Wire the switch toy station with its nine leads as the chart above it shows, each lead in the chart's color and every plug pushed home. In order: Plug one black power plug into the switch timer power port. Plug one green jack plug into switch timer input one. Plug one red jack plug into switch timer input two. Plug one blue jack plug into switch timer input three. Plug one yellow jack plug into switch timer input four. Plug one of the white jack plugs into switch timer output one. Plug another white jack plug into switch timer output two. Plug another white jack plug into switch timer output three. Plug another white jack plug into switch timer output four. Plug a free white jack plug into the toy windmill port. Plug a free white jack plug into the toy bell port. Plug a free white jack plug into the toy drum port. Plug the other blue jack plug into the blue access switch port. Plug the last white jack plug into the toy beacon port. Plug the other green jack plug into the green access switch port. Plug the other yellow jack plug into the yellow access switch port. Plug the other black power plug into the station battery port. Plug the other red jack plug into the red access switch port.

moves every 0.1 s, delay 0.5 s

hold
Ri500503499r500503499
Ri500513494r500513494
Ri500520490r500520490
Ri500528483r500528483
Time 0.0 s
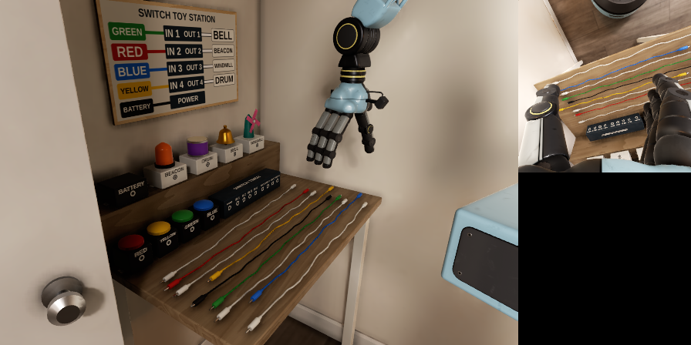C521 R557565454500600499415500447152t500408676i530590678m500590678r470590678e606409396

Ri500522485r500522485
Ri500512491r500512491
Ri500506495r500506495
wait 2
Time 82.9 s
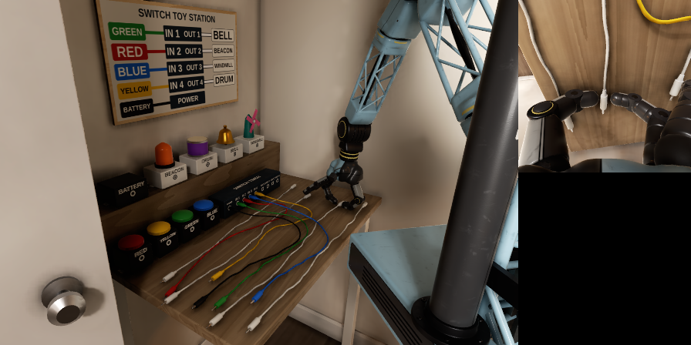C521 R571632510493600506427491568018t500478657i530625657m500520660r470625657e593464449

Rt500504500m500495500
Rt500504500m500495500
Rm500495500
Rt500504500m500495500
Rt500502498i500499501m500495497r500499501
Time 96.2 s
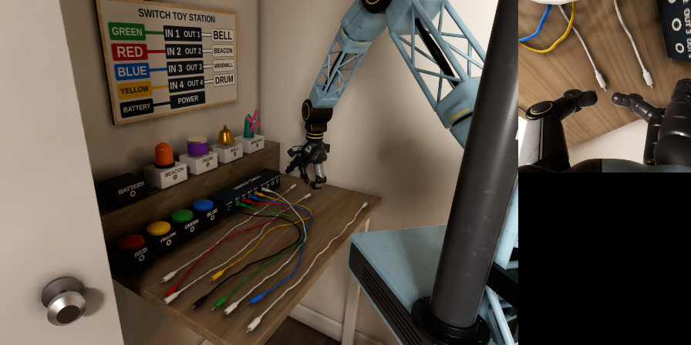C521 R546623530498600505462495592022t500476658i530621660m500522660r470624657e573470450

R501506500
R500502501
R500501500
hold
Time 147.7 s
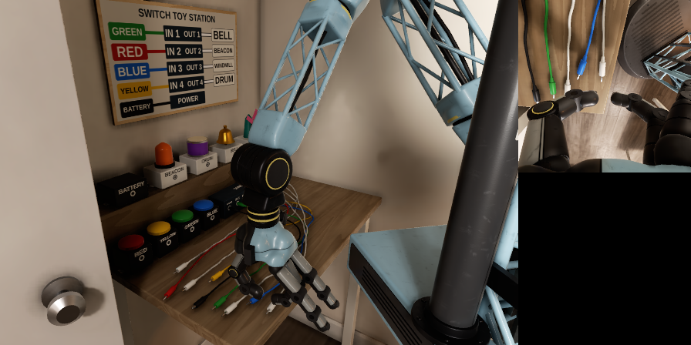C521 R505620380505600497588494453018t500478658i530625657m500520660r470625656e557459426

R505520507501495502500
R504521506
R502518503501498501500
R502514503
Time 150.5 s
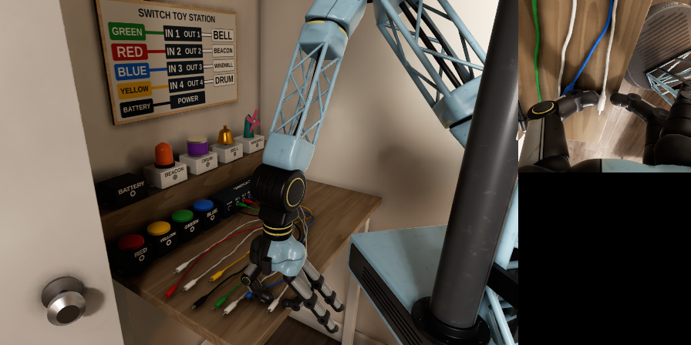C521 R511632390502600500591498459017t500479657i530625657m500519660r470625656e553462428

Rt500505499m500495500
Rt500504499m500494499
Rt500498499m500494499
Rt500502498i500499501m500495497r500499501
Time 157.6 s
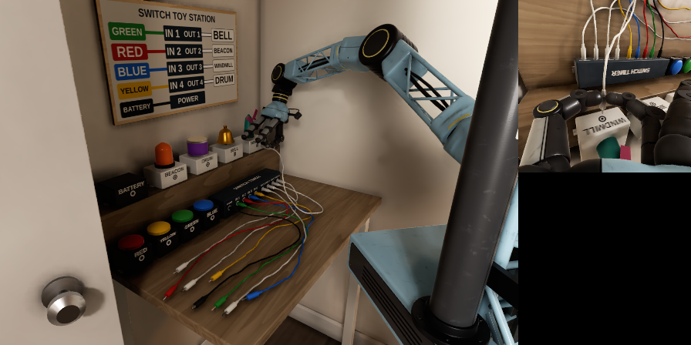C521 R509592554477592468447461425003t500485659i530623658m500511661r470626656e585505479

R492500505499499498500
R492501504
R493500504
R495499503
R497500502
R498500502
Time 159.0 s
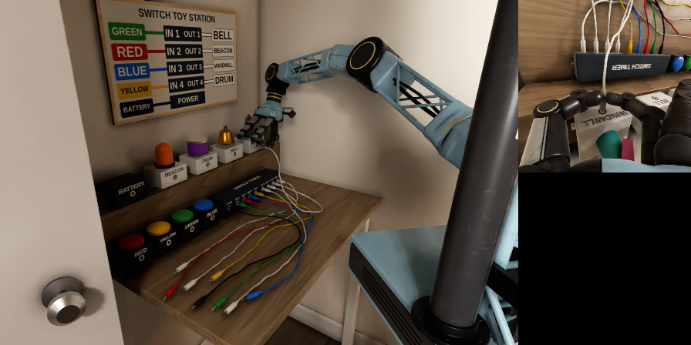C521 R505592556480592466447461425003t500485659i530623659m500511661r470626656e578513481

hold
R496500501
R497499500
hold
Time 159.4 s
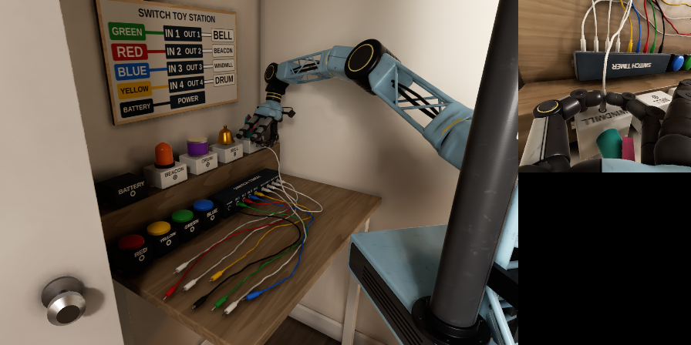C521 R505591557480592466446461425003t500485659i530623659m500511661r470626656e576515481

hold
R498499500t500520486i500503498m500471478
R499499499t500507496i500501499m500489494
Rt500499500i500499500m500499500
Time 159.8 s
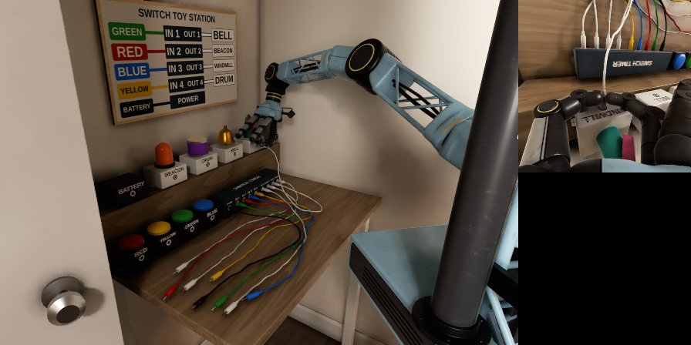C521 R504592558478592468447461425003t500485659i530623659m500511661r470626656e577514481

Ri500499501m500501500
Rt500499500
Rt500499500m500502500
Rt500496500i500499501m500504500
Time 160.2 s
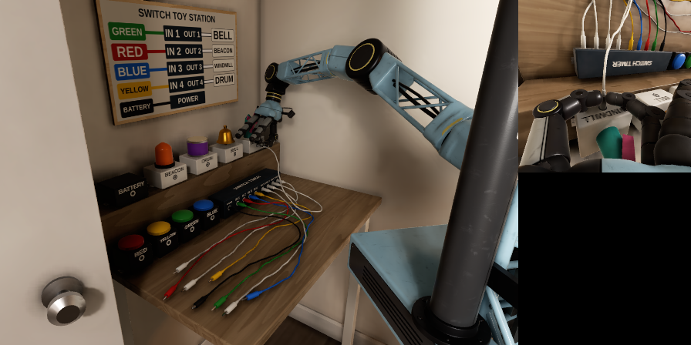C521 R504592558478592468447461425003t500485659i530624658m500511661r470626656e577513481

Rt500493499i500501500m500507499
Rt500492499m500507499r500499501
Rt500497499i500501499
hold
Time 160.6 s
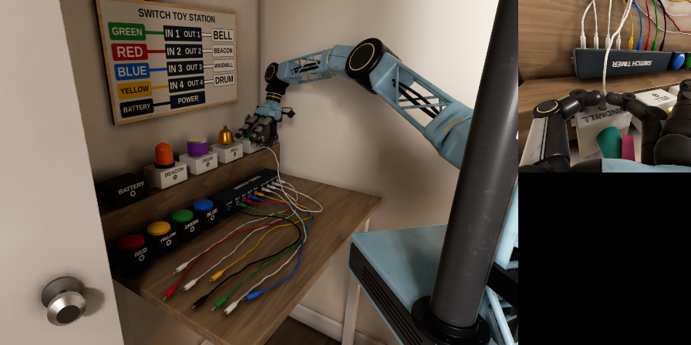C521 R504591558478592467447461425005t500484659i530624658m500512661r470626656e577514481

R499500500i500501499
Rt500501500i500502498
hold
Re496510503
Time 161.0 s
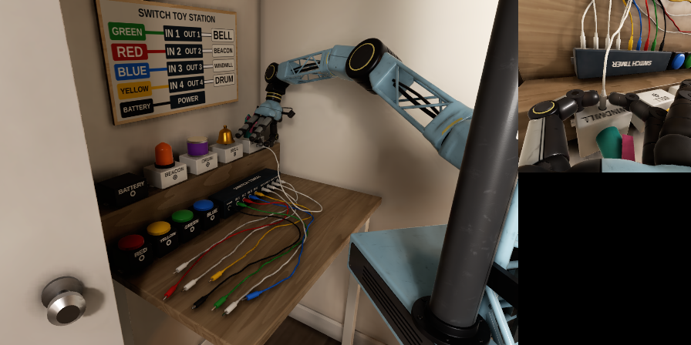C521 R504591558478592467447461425018t500477658i530624658m500518660r470626656e577514481

Ri500503497
Re500511504
R500498499
R502496500
R505490499500499497500
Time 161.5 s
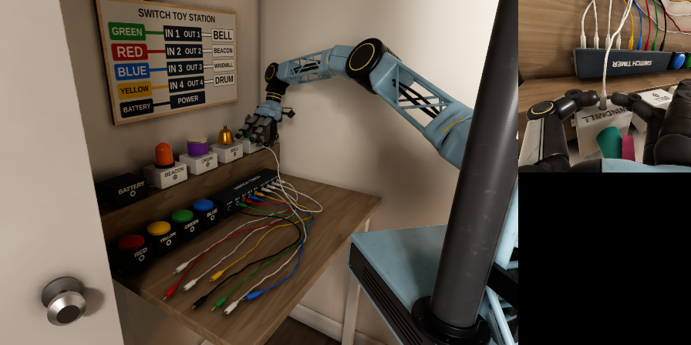C521 R504592558478592468447461425019t500478658i530623659m500520660r470625657e577514481

R509484498502497496500
R516477492503492496500
R521473485504486497500
R521477473504483497500
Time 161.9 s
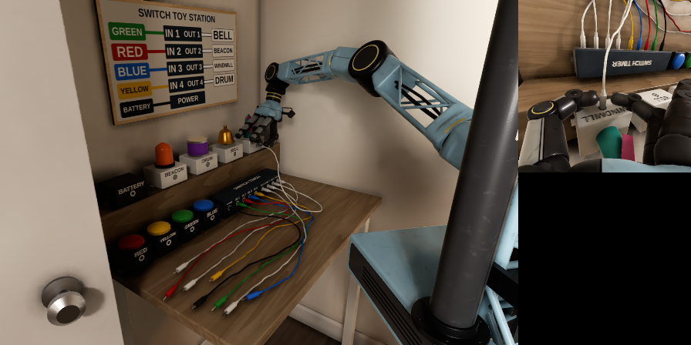C521 R504591558478592468447461425018t500478658i530622659m500520660r470625657e580515482

R515485462503482498500
R503497452503483498500
R495506448502486499500
R490511445502487499500
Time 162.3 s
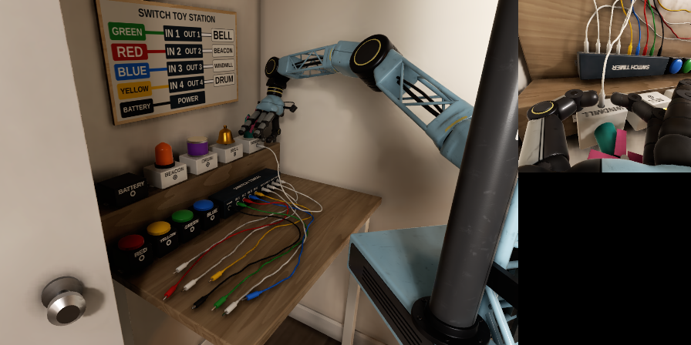C521 R508584556484594469451466420018t500478658i530622659m500520660r470625657e582506479

R489513446502488499500
R489513445502488499500
R489513445502488500500
R489513445502487500500
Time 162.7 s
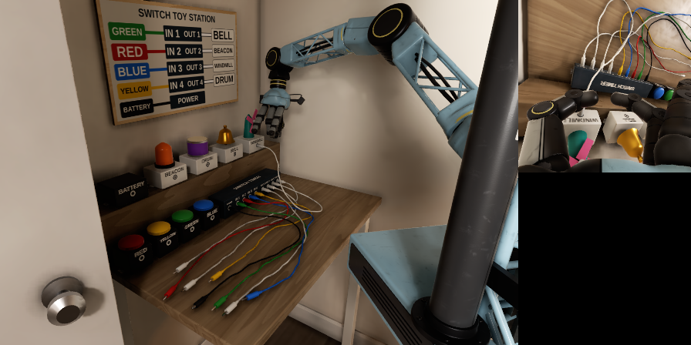C521 R513580542493596471470471409018t500478658i530622659m500520660r470625657e589492473

R489512446502488500500
R489512445501488501500
R489512445502488501500
R490513446502488501500
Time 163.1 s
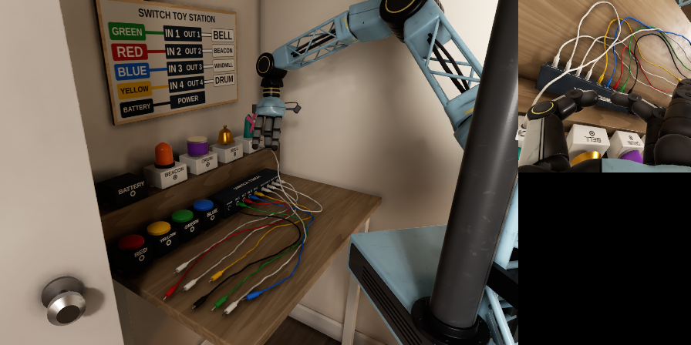C521 R509585517500597475488475404018t500478658i530622659m500520660r470625657e591477462

R489513445502488501500
R489513445502487501500
R489512446502487501500
R489512445502488501500
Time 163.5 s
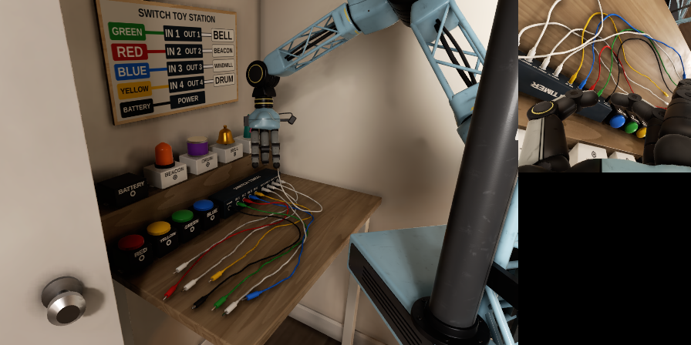C521 R505590498503598478503478402018t500478658i530622659m500520660r470625657e590471457

R489513446501488501500
R489513445501488501500
R489513445502488501500
R490513445502488501500
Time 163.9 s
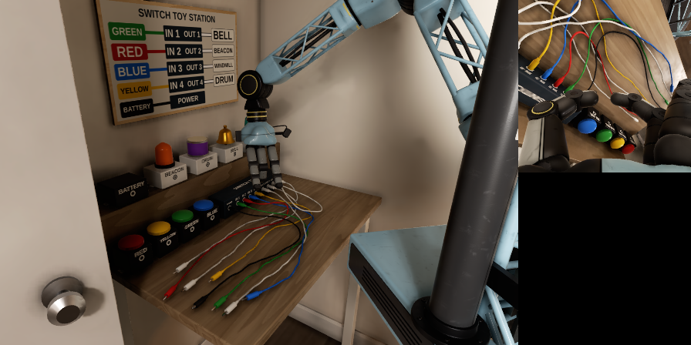C521 R500596475505598483521482404018t500478658i530622659m500520660r470625657e587466450

R490512446502488501500
R490512447501489502500
R490512448501490502500
R491512448501490502500
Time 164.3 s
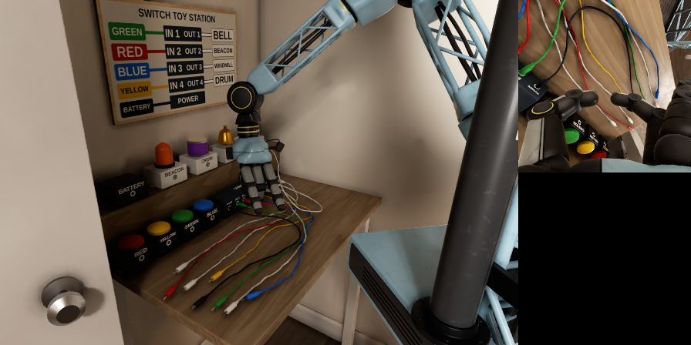C521 R495602450507599487539485409018t500478658i530622659m500520660r470625657e579462443

R490512449501491501500
R490512449501491501500
R491512450500491501500
R491512451500492502500
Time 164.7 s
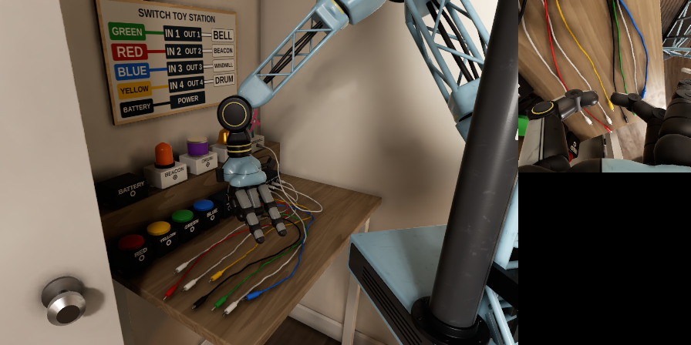C521 R491607428507599491554489416018t500478658i530622659m500520660r470625657e571460437

R491511452501492502500
R491511452501492502500
R491511454500492501500
R493509463500494501500
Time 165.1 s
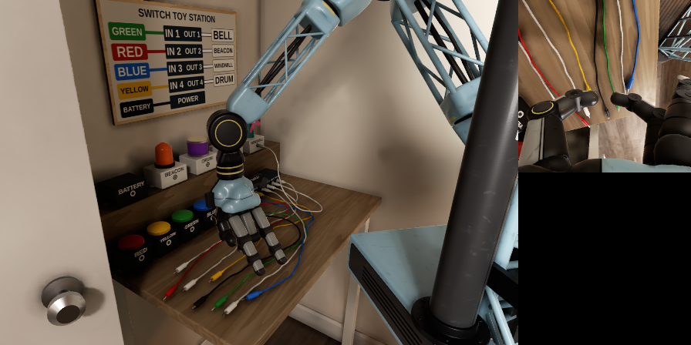C521 R487612408507600494565491424018t500478658i530622659m500520660r470625657e560461432

R495506475500496501500e486507498
R498502486500498501500e494507505
hold
hold
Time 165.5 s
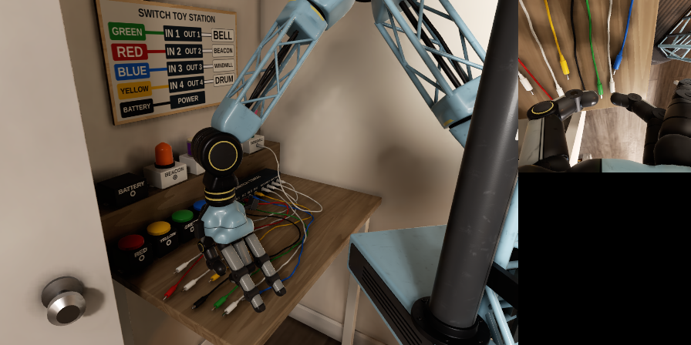C521 R483617388505600496573494432018t500478658i530622659m500520660r470625657e548463424

hold
hold
R500503500500497500500
R500506500500494500500
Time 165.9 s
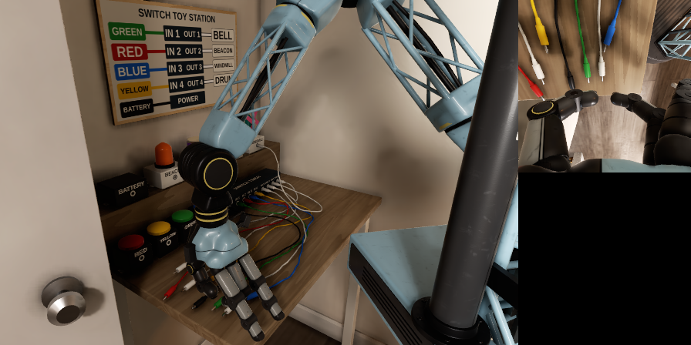C521 R481619379504600497576495436018t500478658i530622659m500520660r470625657e544465424

R501511501500489500500
R502515501500485500500e490516515
R502519501500485500500e488519516
R501521501500488500500e487518511
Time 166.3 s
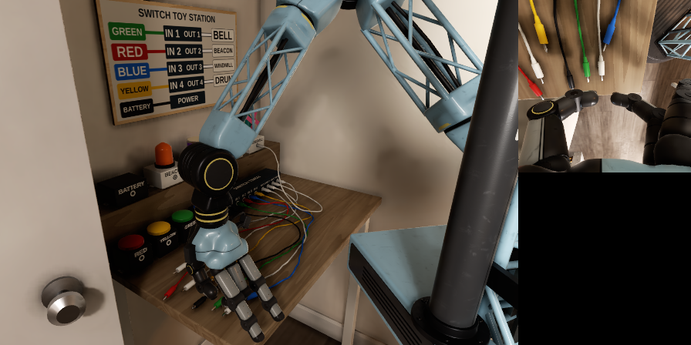C521 R481619379504600497576495436018t500478658i530622659m500520660r470625657e544465424

R501519501500493500500e489515508
R502514501e493512508
R504508506
R507504510e505496500
